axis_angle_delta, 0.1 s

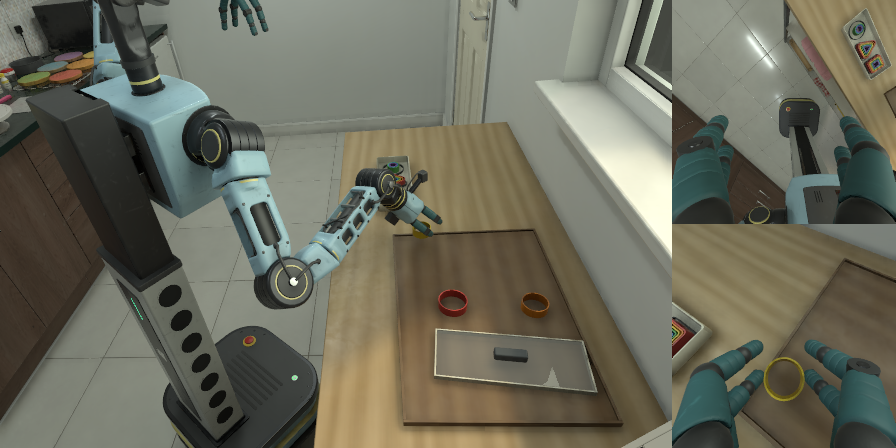R 438 -424 70, 62 -18 -77, -28 -96 0, 42, tips 19 -29 131, 19 29 131, -19 30 131, -19 -30 131. L 437 167 477, 0 0 -100, 0 -100 0, 112, tips 19 66 131, 19 -66 131, -19 -66 131, -19 66 131. Base. Camera -335 -932 775, 54 59 -60, 68 -73 -10

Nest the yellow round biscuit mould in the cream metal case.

right position: 4.3 4.8 2.2; rotation: 0.01 0.01 1.00 4.0; gripper: 4.2; thumb: 0.0 0.0 0.0; index: 0.0 0.0 0.0; middle: 0.0 -0.2 0.0; ring: 0.0 0.2 -0.1
left position: 0.0 0.0 0.0; rotation: -0.87 -0.50 -0.05 0.1
base: 0.0 0.0 0.0
